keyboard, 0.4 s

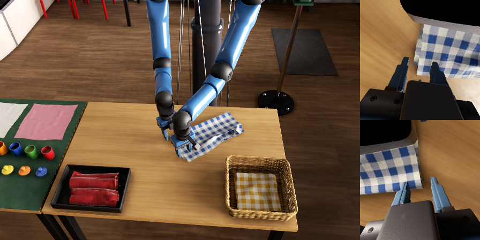R -80 1118 990, 8 100 -3, -87 5 -49, 43. L -20 1118 890, 1 100 9, 87 -6 49, 44. Base. Camera 1156, -2 72 70, 100 3 0

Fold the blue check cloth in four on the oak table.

R> f16 w2 L> d2 f15 s1
